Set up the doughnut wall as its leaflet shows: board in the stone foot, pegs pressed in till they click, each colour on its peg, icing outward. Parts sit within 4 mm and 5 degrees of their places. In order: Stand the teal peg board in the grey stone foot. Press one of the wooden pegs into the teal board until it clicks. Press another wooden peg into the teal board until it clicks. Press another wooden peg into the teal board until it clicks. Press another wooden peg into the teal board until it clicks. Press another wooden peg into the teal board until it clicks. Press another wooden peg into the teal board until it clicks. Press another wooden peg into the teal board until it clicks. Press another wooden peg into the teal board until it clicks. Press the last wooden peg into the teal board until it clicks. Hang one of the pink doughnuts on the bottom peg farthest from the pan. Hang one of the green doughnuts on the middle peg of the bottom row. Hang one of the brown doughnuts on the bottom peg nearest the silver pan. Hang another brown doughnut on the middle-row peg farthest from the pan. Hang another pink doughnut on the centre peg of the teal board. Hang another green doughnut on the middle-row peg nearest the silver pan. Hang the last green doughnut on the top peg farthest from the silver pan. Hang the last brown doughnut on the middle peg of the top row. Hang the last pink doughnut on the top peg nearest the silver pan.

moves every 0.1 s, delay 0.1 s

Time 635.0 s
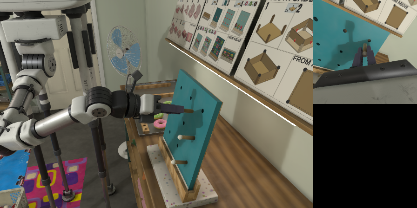C525 R518574401594524524534445424013e381597403

R505500500
R502500501
hold
hold
hold
R502500502
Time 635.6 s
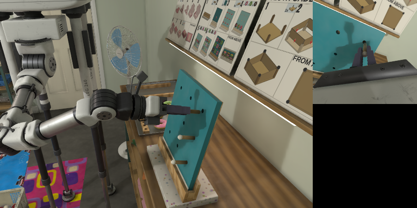C525 R521574399595523523532445423013e384597403

R503500504
R504500504
R504500504
R504500503
R504501502
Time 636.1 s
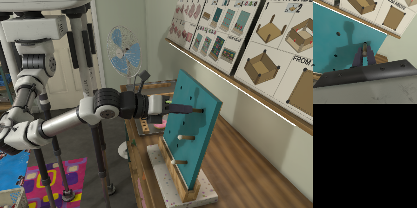C525 R523574401595523523532445423013e385596403

R505501501
R505501501
R506502502
R506502502
R506502502
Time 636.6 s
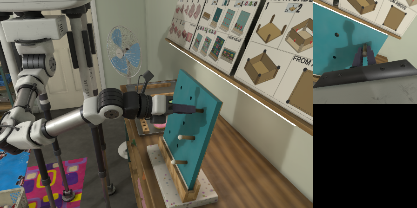C525 R525574401595522523532445423013e387596403

R506502502
R506502502
R507502503
hold
hold
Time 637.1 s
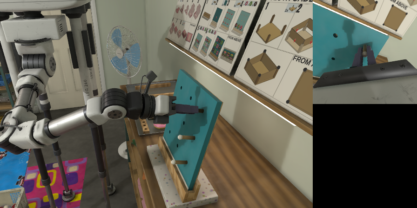C525 R527575402595523523532444423013e389596403

hold
R501500500500500500500
hold
hold
hold
R500500500
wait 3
R500500500500500500515
R500500500500500500511
hold
hold
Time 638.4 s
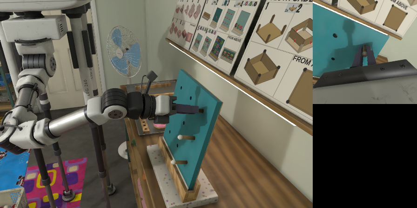C525 R527575402595523523532444423013e389596403

hold
hold
R499500500
R496499499
R491499499
R481497500
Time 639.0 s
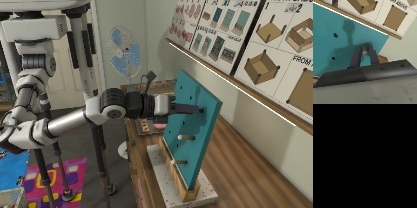C525 R526575401595523523532444423024e388596403

R473497504499499501500
R469501517497497504500
R470508533494494507500
R474514548491492510500
R477519556489490513500
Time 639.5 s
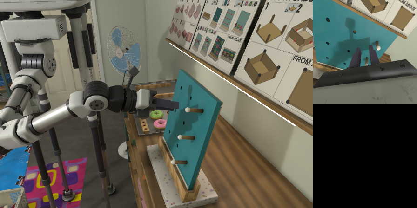C525 R510577415590534527543442431024e375595402

R479522559487489515500
R480523559487488515500
R481523560487488515500
R481523559487488515500
R481523558487488515500e529471496
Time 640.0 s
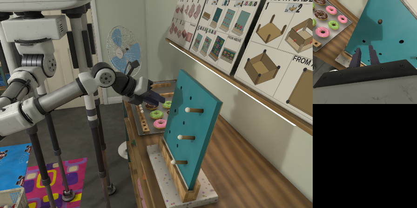C525 R502588444573561532568443453024e376584399

R481524557487489515500e536471499
R481524557487489515500e544469503
R481524557487488515500e550470507
R482525556487488515500
R482526555487489515500
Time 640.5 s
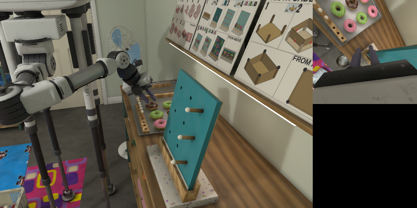C525 R492601475545585527589459482024e397567398

R482527554487489515500
R482528553487489515500
R483529552487489515500
R484531549487489514500
R486534544489490512500
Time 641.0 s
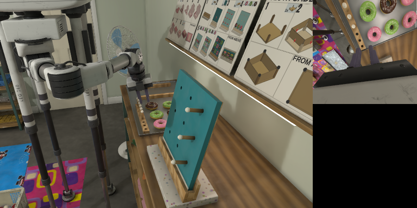C525 R484617505514598511598485509024e432556414

R488534536491492510500
R492528525494495507500
R495519515497497503500
R498509507
hold
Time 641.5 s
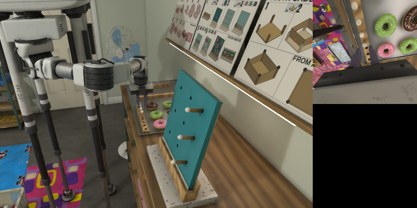C525 R480631520500600499598500521024e452560434

hold
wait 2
R499506502
R498513504501500501500e502512502
R499520504
R499524502
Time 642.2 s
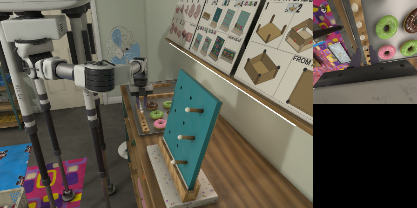C525 R479634521500600500598500520024e452562435

R499522501
R500517501500500500476
R500509500
hold
hold
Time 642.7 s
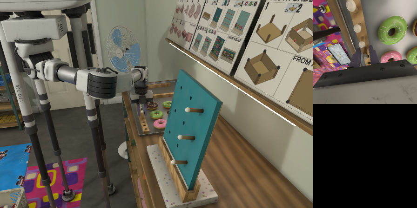C525 R479644521499600500598501520018e453568436

hold
hold
R500499500
R500494500
R500487500
R501477497500501499500
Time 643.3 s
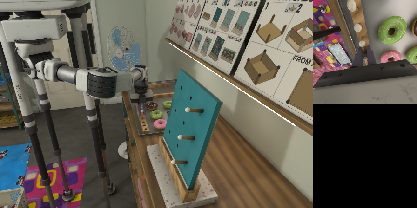C525 R479642521499600501598501520013e453567436

R501468492502502498500
R502465480505504494500
R503467467509507491500
R505474456512510487500
R506481449514512485500e431510441
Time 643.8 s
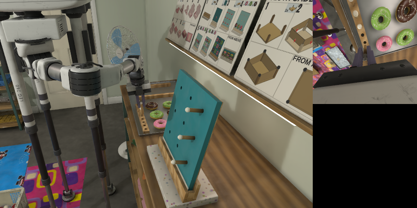C525 R480625510511599510599488512013e443559424

R507487447515513484500
R508490446515513483500
R508492445515513483500
R508493444515513483500
R509494443515513483500
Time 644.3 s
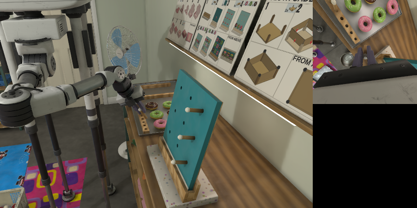C525 R483619477549582529587456478013e390573398

R510495442515513483500
R511496442515513483500
R512497442515513483500
R514498441515514483500
R515499442515514484500
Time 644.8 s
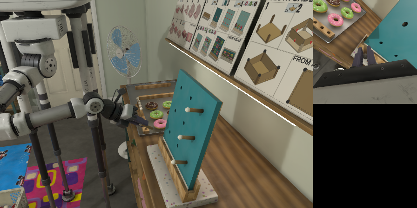C525 R488617449576556533564443449013e359589402

R519501444514513484500
R524503448513512485500
R529505460510509488500
R530506473507507492500
R523506488504504496500
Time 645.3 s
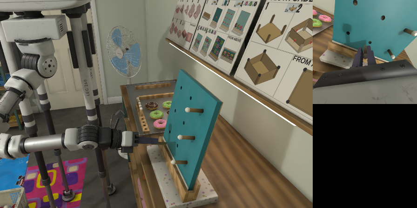C525 R499618422593526525535444425013e353606411

R514503497
R506501501
R502500501500500500500
hold
hold
hold
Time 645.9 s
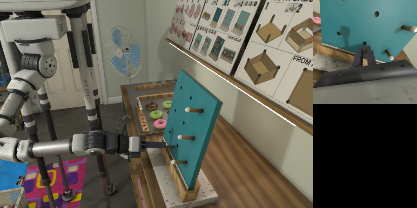C525 R505619420595523523532445423013e359610412

R500500501
hold
R502499502
R503499503
R503499503
R503499502
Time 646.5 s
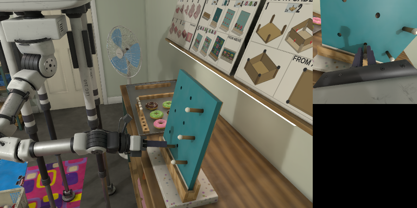C525 R505619421595523523532445423013e360610412

R503499502
R503499502
R504500502
R505501502
R505501501
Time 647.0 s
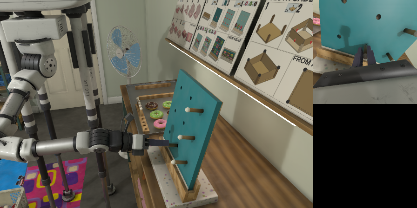C525 R507619422595523523532445423013e361609411

R505501501
R506501502
R505502502
R505502502
R506502502
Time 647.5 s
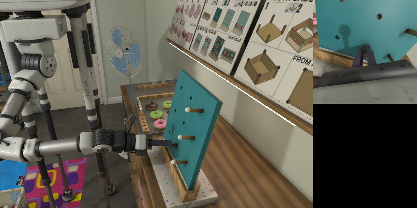C525 R510619422595523522532444423013e364609410

R506502503
R506502502
hold
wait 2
R500500500
hold
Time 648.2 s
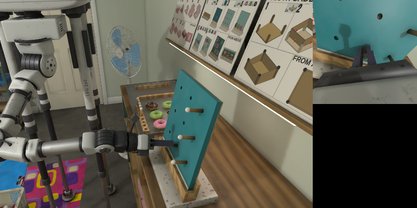C525 R511620422595523523532444423013e366609410

hold
hold
R501500500500500500515
R501500500500500500511
hold
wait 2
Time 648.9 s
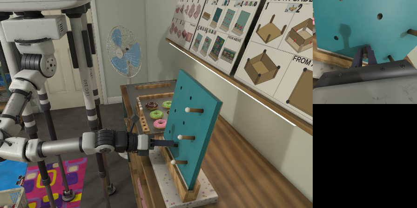C525 R511620422595523523532445423023e366609410

R500500500
R498500500
R495499500
R489497499
R480495499
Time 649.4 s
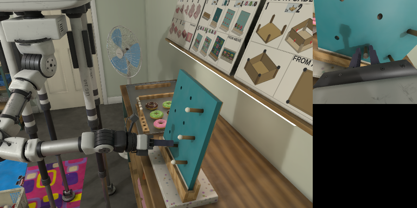C525 R509619422595523523532445423024e363609410

R473493505498498502500
R472493519496496505500
R475495533493493508500
R479497547489490512500
R482499555487489515500
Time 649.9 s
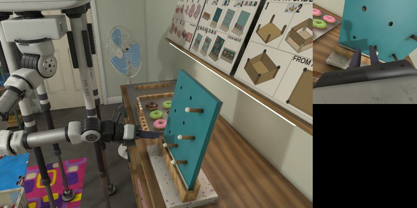C525 R497617433590534527543442430024e354603409

R485500558486488516500
R486501558486487516500
R486502557485487516500
R486502557485487516500
R487503557486487516500
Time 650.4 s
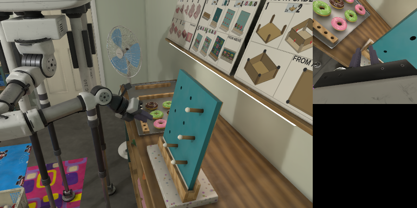C525 R490617464568566532573445459024e369588400

R487504556486487517500
R487504556485487517500
R487505555485488516500
R487506555485488516500
R488508554485487517500
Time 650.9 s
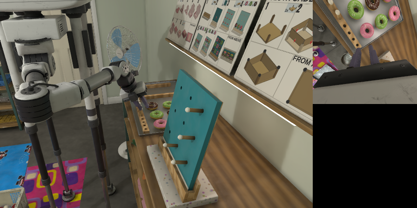C525 R483619498533592521594468494024e420565407

R488510554486487517500
R488514551487488515500
R490519546488489513500
R492521537490491511500
R495519525494495507500
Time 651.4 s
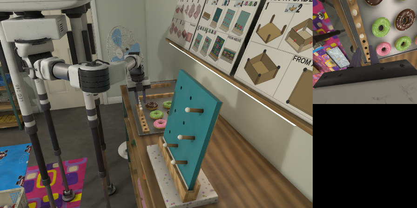C525 R478628524503600502598496518024e453560436

R497513514497498503500
R498506505499499501500
hold
hold
R501506500e500507499
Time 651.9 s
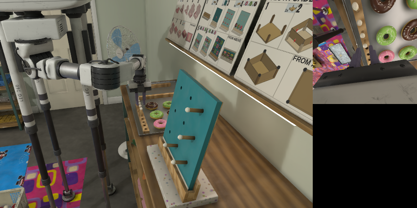C525 R478631528500600500598500521024e456562441

R501514500
R501521500
R500523500
R500522500
R500517500501500500476
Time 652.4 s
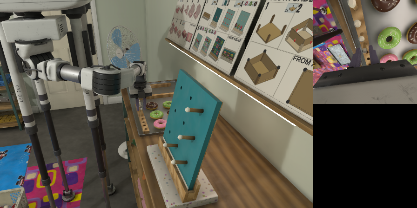C525 R478640528500600500598500520024e456567441

R500510500
hold
hold
hold
hold
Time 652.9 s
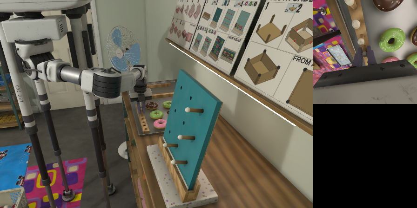C525 R478644528500600501598500521013e456569441

R500499500
R500494500
R500486499
R501476497
R502467492501502498500
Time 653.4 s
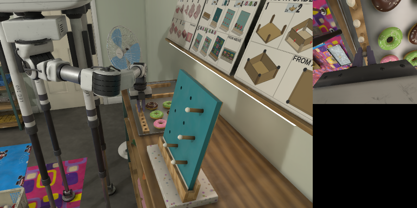C525 R478640528500600501598499520013e456568441

R505462481505505495500
R508462469509507491500
R512466457512510487500
R514472450514512485500e440504438
R515476446515513484500e430514441
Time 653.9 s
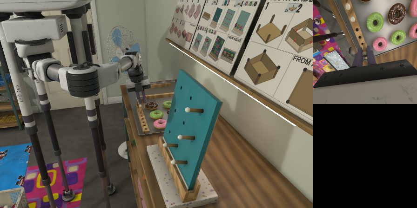C525 R482621512518597514598481506013e442559423

R516479445515513483500e423521450
R516481444515513483500
R516482443515513483500
R517484442515513483500
R517483441515513483500
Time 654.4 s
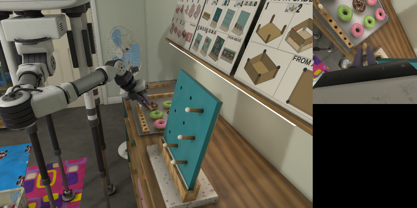C525 R489610481552580530585454475013e400571399

R517484441515513483500
R517485440515513483500
R518486440515513483500
R518486440515513483500
R519487439514513483500
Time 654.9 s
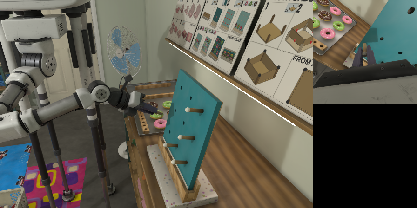C525 R498601448581549532558442443013e367591401

R521489441514512484500
R522493451511510488500
R522496463507507492500
R518499480503504496500
R511501493
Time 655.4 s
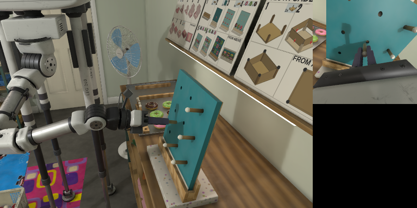C525 R508597421594523523533444424013e364604408

R505500500
hold
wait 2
R501500501
R503500501
R504500501
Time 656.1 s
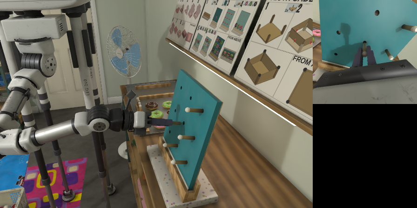C525 R510597421595523523532444423013e367604407

R505500502
R505500502
R505500502
R505501502
R505501502
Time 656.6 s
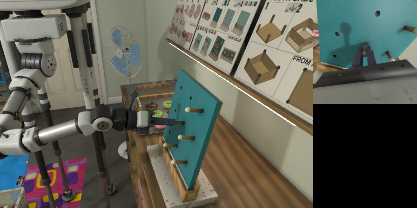C525 R513597422595523523532444423013e369604407

R504502501
R505501501
R505502502
R506502502
R506502502
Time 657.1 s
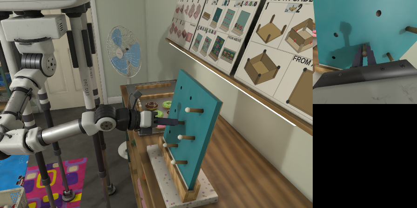C525 R515598422595523523532444423013e371604407

R506502502
R506502502
hold
R503501501
hold
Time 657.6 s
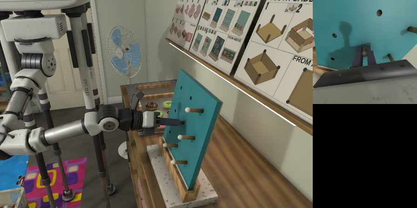C525 R517598423595523523532444423013e373604407

hold
R500500500
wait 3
R501500500500500500514
R501500500500500500511
hold
hold
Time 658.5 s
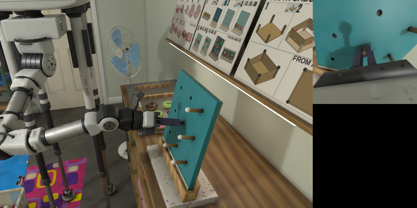C525 R517598423595523523532444423013e373604407

hold
hold
R498499500
R494498499
R488496498
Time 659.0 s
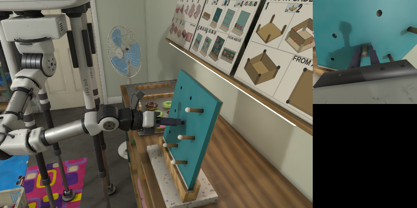C525 R516598423595523523532444423024e373604407

R479495499500499500500
R472496506499498502500
R470500521496496505500
R473506537492493508500
R477511550489491512500
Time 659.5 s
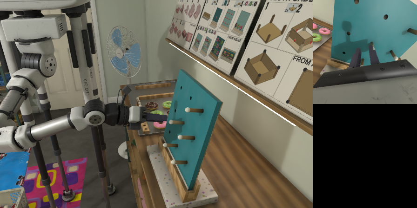C525 R502598431591531526540442429024e361601407

R479514558487489515500
R481516561486487516500
R482517561486487516500
R483518560485487517500
R483518560485487517500
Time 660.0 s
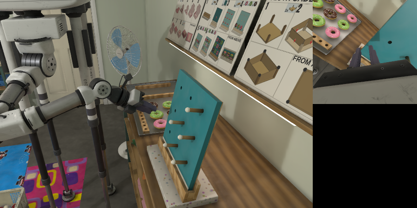C525 R494605461573560533567443453024e370589401

R483517560486487517500
R483517559486488517500
R483517558485488516500
R483517558485487516500
R484517557486487517500
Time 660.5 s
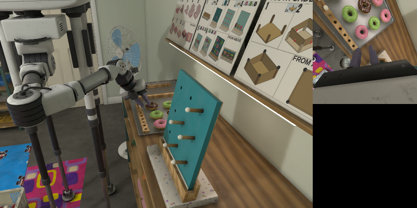C525 R486615493543587526590460485024e406571401

R484517557486487517500
R484518556485487516500
R485519555486488515500
R486520552488490513500e551502564
R488519544491492511500
